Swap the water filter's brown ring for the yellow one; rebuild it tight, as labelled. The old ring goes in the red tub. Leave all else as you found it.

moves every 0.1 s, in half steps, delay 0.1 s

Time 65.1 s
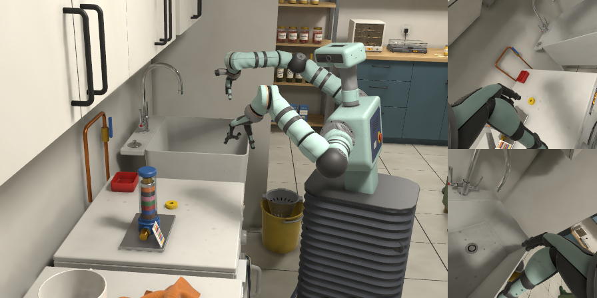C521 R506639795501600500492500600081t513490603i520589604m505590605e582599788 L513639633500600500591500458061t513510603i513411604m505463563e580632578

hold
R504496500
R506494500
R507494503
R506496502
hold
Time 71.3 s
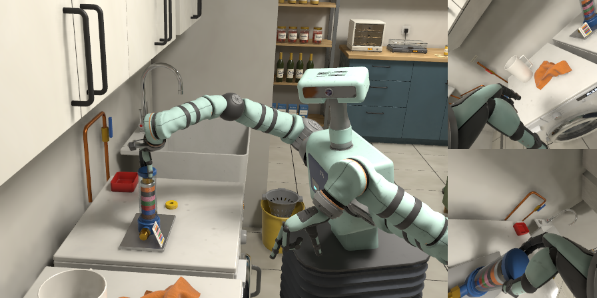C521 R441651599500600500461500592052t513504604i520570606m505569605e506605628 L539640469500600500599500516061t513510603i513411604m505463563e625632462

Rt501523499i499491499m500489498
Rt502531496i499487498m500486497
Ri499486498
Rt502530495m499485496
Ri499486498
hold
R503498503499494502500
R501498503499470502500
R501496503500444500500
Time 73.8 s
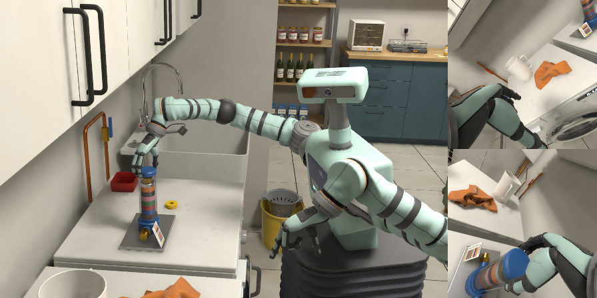C521 R441651598500600500452501412051t511506604i520570605m506570606e501624670 L539640470500600500599500516061t513510603i513411604m505463563e625632462

R508496501500396500500t503519498
R508496501500402500500t502514499i499492499m500491498
R508496501500436500500t501505500i500497500m500497500
R507496503502482501500t500499500i500501500m500501500e497504466
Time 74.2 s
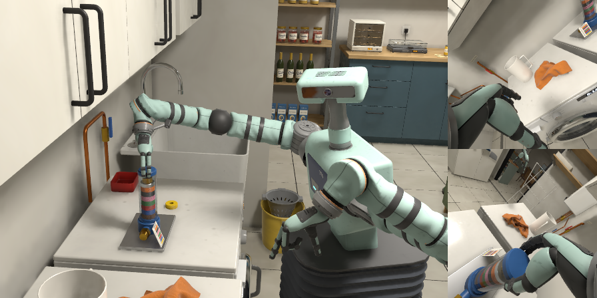C521 R442650598500600499516499401052t511505604i520569605m505569606e497627653 L538640469500600500599500516061t513510603i513411604m505463563e625632462

R505496504502540501500i500502500m500502500e501520539
R502496505503588499500t500499500i500503500m500503500
R502496505500606500500t501499500i500503500m500503500
R501498503499610502500t501496500i500506500m500506500
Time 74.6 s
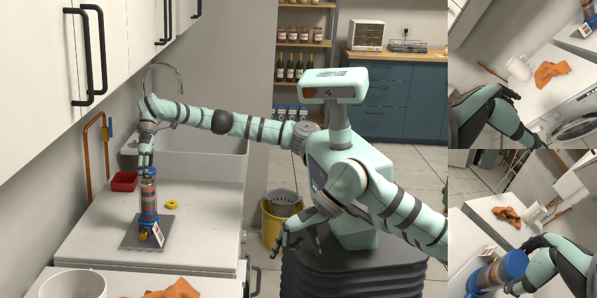C521 R442650598501600500465501406057t510503604i520573605m505573606e499629667 L539639470500600500599500516061t513510603i513411604m505463563e625632462

R499498502500610500500t502497500i500505500m500506499
R499498502500610500500t502499500i500503500m500504499
R501498503499608502500m500501500
R503496503499608502500m500499500
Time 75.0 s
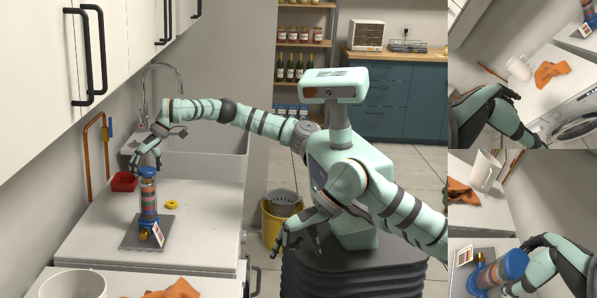C521 R441650598501600500407501463064t512501604i520577605m505579605e502619670 L539640469500600500599500516061t513510603i513411604m505463563e625632462

R503496503500610500500
R501496503500610500500t500504500i500498500m500497500
R503498503500608500500t500506500i500496500m500495500
R505496504502600501500t500506500i500495500m500495500
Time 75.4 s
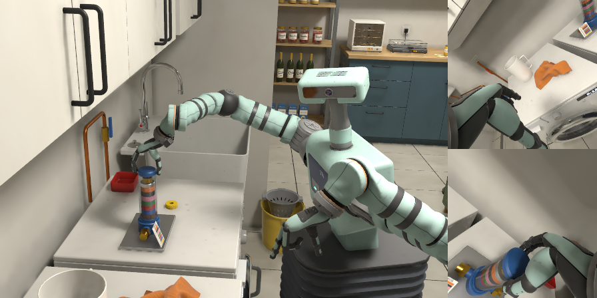C521 R441651598501600499406501534061t513503604i520576605m505576605e502610658 L539640469500600500599500516061t513510603i513411604m505463563e625632462

R503494503502562501500t500506500i500495500m500495500
R503496503502512501500t501500500i500495500m500495500
R502498505500456500500i499500500m500495500
R502498505500414500500t501505500i500498500m500499500
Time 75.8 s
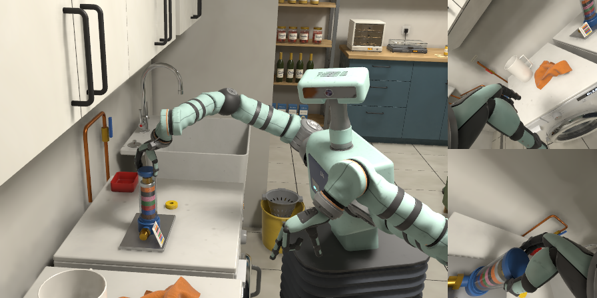C521 R441650598500600500420500560054t512505604i520572605m505571605e503606646 L539640469500600500599500516061t513510603i513411604m505463563e625632462

R503498503500396500500t500514500i500495500m500497500
R503496499500392500500t499520499i500491500m500494499
R501496498500392500500t499519498m500492498
R503496499498392499500i499489499m500491498
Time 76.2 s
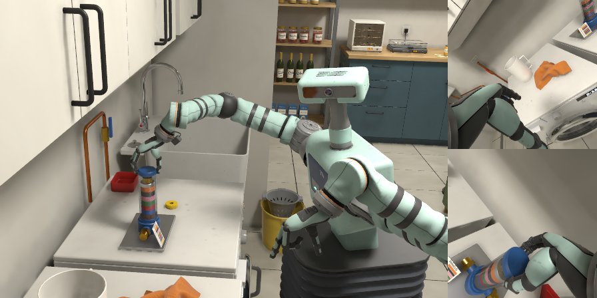C521 R441650598500600501403500477051t511508605i520572606m505571605e502617668 L539639470500600500599500516061t513510603i513411604m505463563e625632462

R502496501498394499500
R502496501500394500500
R504496500500392500500t502519498
R504496500500392500500
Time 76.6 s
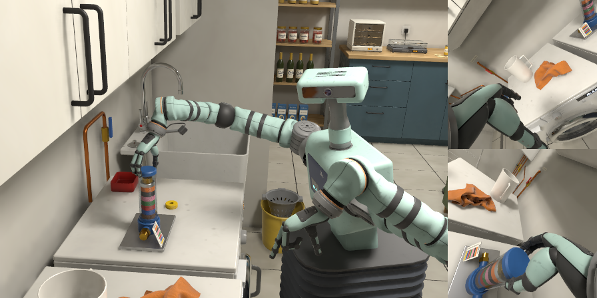C521 R441650598501600500450501413051t511508604i520572605m505571605e500628669 L539640470500600500599500516061t513510603i513411604m505463563e625632462

R506496500499392502500
R506498500499400502500t502514499i500492500m500493499
R506498500499436502500t501505500i500497500m500498500
R506496500502480501500t500499500i500501500m500501500
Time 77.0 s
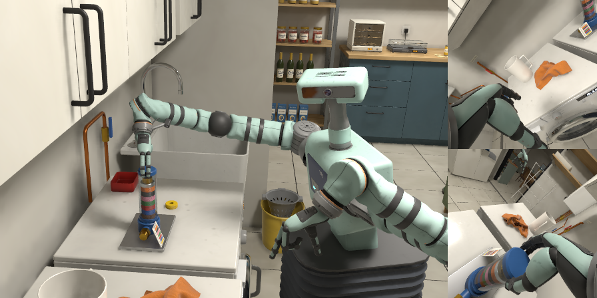C521 R441650598501600499515499401052t510507604i520571605m505571605e497628652 L539640469500600500599500516061t513510603i513411604m505463563e625632462

R505496504504538502500i500502500m500502500
R504496506504586502500t501500500i500503500m500503500e508522590
R504498506500606500500t501499500i500503500m500503500
R501498503499612502500t501496500i500505500m500504500
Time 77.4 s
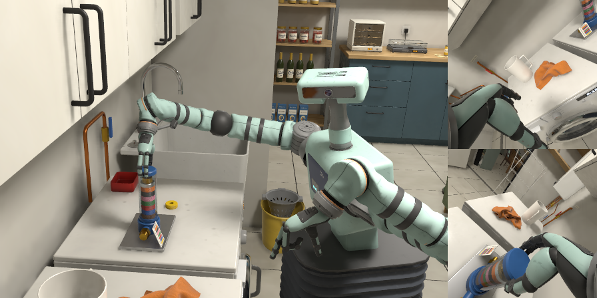C521 R442650598501600501475501403056t510505604i520574605m505574605e498630662 L539640470500600500599500516061t513510603i513411604m505463563e625632462

R501498503499610502500t501496500i500503500
R502498501499608502500t502497500m501502500
R502498501500608500500
R501496503498610499500
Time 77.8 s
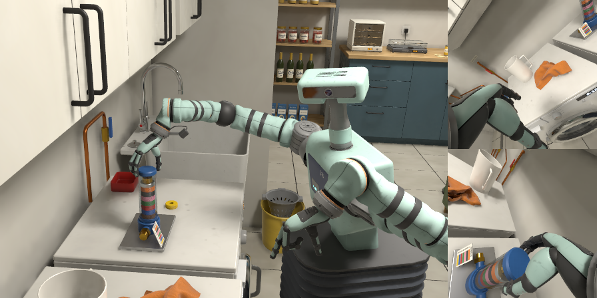C521 R442650598501600501411501454063t511502604i520577605m505577605e501624671 L539640469500600500599500516061t513510603i513411604m505463563e625632462

R503496503499610502500
R503496503500610500500t501503500i500497500m500497500
R503496503500608500500t501505500i500495500m500495500
R503496503502600501500t500505500i500495500m500495500
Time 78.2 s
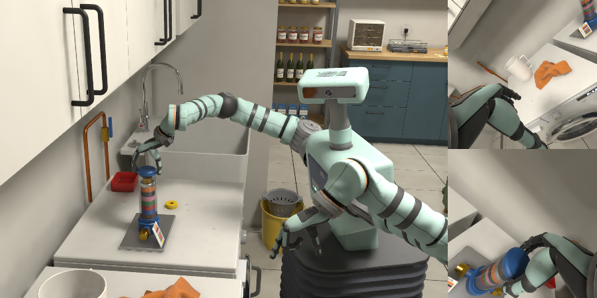C521 R441650598501600499406501534060t512503604i520576605m506576605e501613659 L539640469500600500599500516061t513510603i513411604m505463563e625632462

R503494503502562501500t500505500i500495500m500495500
R503494503502512501500t500501500i500495500m500495500
R503498503500456500500t501500500i500499500m500495500
R503498503500412500500t501507500i500498500m500498500
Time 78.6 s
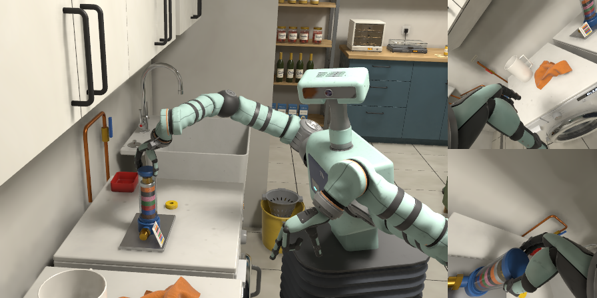C521 R441650598500600500420500560054t512505604i520571605m505571605e502608647 L539640469500600500599500516061t513510603i513411604m505463563e625632462

R504496502500396500500t501515499i499494500m500496499
R502496501500394500500t500520498i499491499m500493498
R503496499500392500500i499490499m500492498
R503496499500392500500t500519498i500488499m500490498
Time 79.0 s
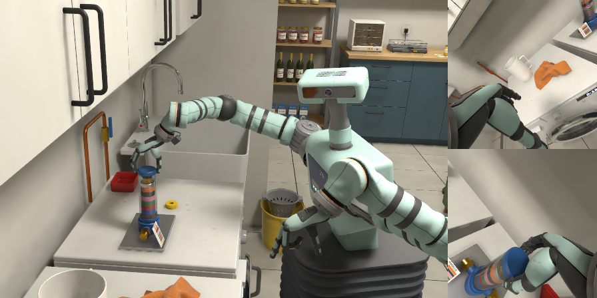C521 R441650598500600500403500477051t512508604i520572605m505571605e501620668 L539640470500600500599500516061t513510603i513411604m505463563e625632462

R502496501498392499500t501518498
R504496502500392500500
R504496500500392500500
R504496500500392500500
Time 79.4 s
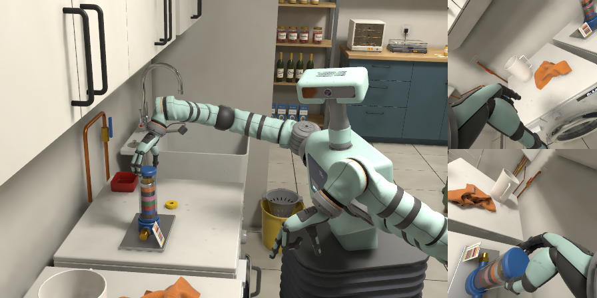C521 R441650598501600500442501419051t511508604i520571605m505571605e500628670 L539640470500600500599500516061t513510603i513411604m505463563e625632462

R506496500500394500500
R508498501499400502500
R508498501499436502500
hold
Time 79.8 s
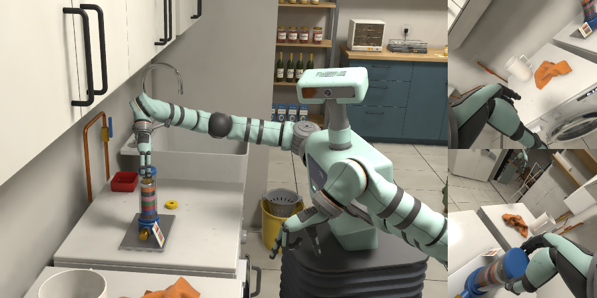C521 R441650598501600499515499401051t510507604i520570605m505570605e497629652 L538640469500600500599500516061t513510603i513411604m505463563e625632462

Rt504520498i499491499m500491499
R507498505502500501500
hold
R506496502500500500500
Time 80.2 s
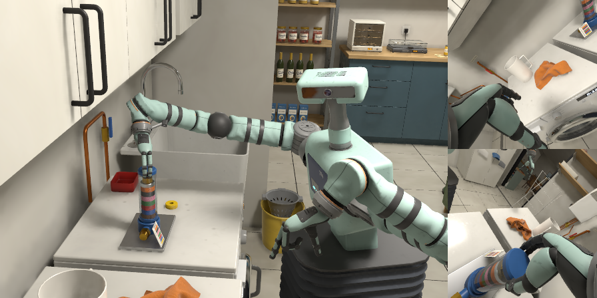C521 R441650598500600499517499401051t510507604i520570605m505570605e497629651 L539640469500600500599500516061t513510603i513411604m505463563e625632462

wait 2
Rt506520498
Rt505517499i499492500m500492499
R506498502502500501500t502507500i500497500m500497500
Rt499500500i500501500m500501500
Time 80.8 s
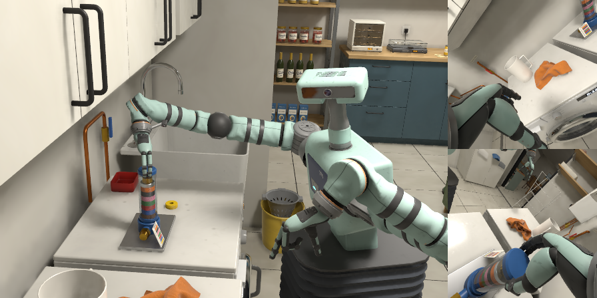C521 R441650598501600499517499402051t510507604i520570605m505570605e497629651 L539640469500600500599500516061t513510603i513411604m505463563e625632462

R505496504504536502500t500499500
R502496505504582502500t500499500i500502500m500502500
R504498506502604501500t501499500i500503500m500503500
R502498505500610500500t501496500i500505500m500505500
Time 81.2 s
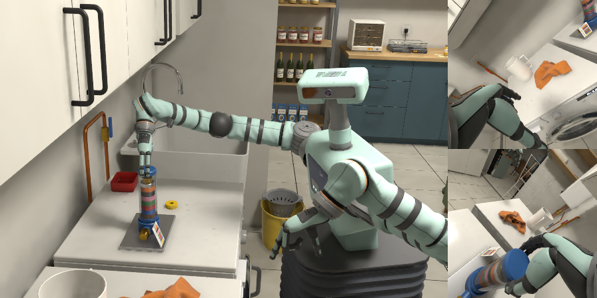C521 R442650598500600501489501401055t509504604i520572605m505572605e498631660 L539640469500600500599500516061t513510603i513411604m505463563e625632462

R501498503497610501500t502497500i500505500m500506500
R502498501499608502500t502498500i500503500
R502498501499608502500t502499500m500501500
R502496501499610502500t502500500
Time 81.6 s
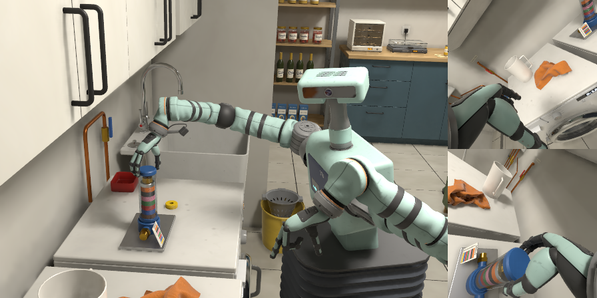C521 R442650598501600501419501441064t511501604i520577605m505578605e501625671 L539639470500600500599500516061t513510603i513411604m505463563e625632462

R503496503500610500500
R503496503500608500500t501503500i500498500m501499500
R501496503500608500500t500507500i500495500m501495500
R503496503500606500500i500495500
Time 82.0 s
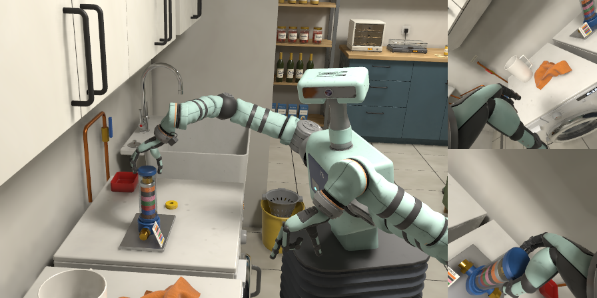C521 R442650598501600499405501530061t512503604i520576605m505577605e501611655 L539640469500600500599500516061t513510603i513411604m505463563e625632462

R503496503501570503500t500506500i500495500m500495500
R503496503502522501500t501500500i500495500m500495500
R503498503501466498500i500499500m500495500
R501498503500420500500t501504500i500498500m500499499
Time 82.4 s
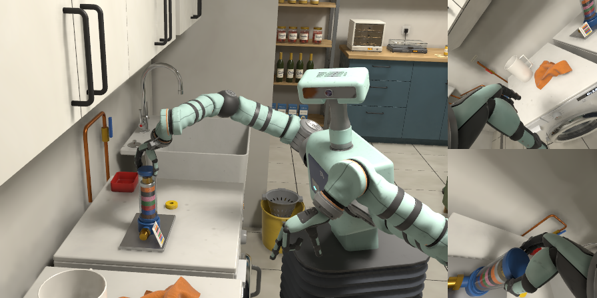C521 R442650598500600500424500565054t511506604i520572605m506572606e502608646 L539640469500600500599500516061t513510603i513411604m505463563e625632462

R501496503500398500500t500513500i500495500m500497499
R504496502500394500500t500519499i499492500m500494499
R503496499498392499500t500520498i499490500m500492499
R502496501498392499500m500491499
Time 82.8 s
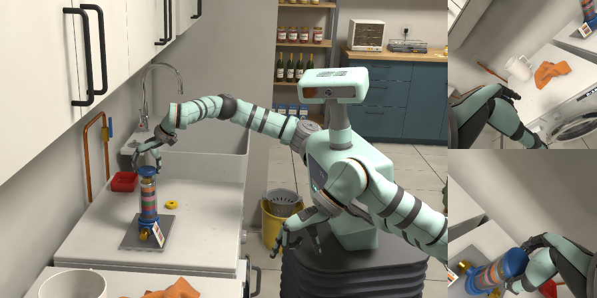C521 R442650598501600501400501491051t512508604i520572605m505572605e501619667 L539639470500600500599500516061t513510603i513411604m505463563e625632462

R502496501497394501500
R502496501499392502500i500489499
R503496499500392500500
R504496500500394500500
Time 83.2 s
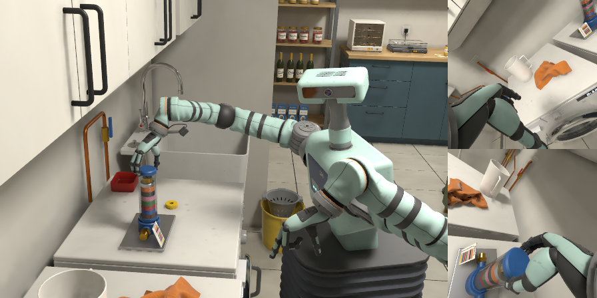C521 R441650598501600500431500428051t511508604i520572606m505571605e500627671 L539639470500600500599500516061t513510603i513411604m505463563e625632462

R504498500500392500500
R506498500502394501500t501517499i499492500m500493499
R507498499499426502500t501507500i500497500m500497500
Rt501500500i500501500m500501500
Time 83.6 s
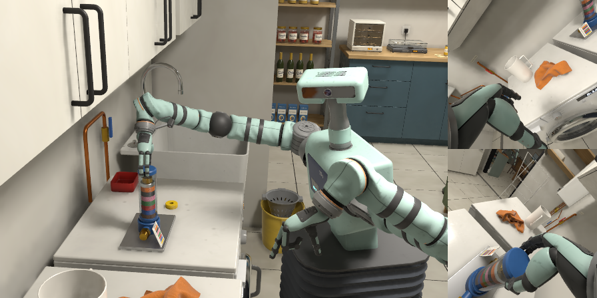C521 R441650598501600500511500401051t510507604i520571605m505571605e497629651 L539640469500600500599500516061t513510603i513411604m505463563e625632462

R506496502502530501500t501500500i500502500m500502500
R503496503504580502500t501500500i500503500m500503500
R502498505502604501500t501500500i500503500m500503500
R503498503500608500500t501497500i500505500m500505500e518480571
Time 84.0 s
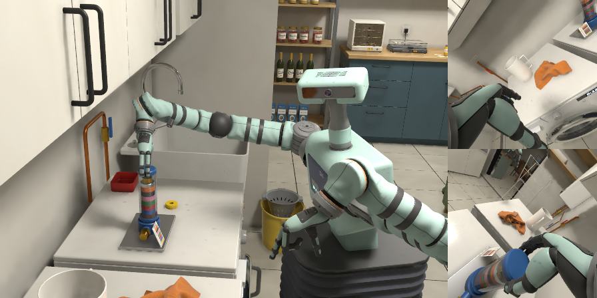C521 R441649598501600500488501401056t510504604i520573605m505572605e497631660 L539640469500600500599500516061t513510603i513411604m505463563e625632462

R503498503499608502500t501497500
R501496503499608502500
R501498503498608499500t501499500
R501498503498610499500t501499500
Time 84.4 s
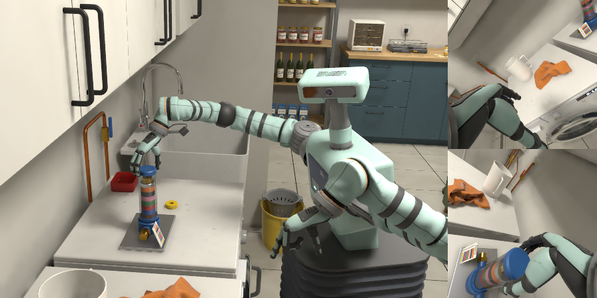C521 R442650598501600500414501450063t511502604i520577605m505577605e501621670 L539640469500600500599500516061t513510603i513411604m505463563e625632462

R501496503500610500500
R501496503500608500500t501500500
R503496503500610500500
R505496504502610501500t500502500i500499500m500498500
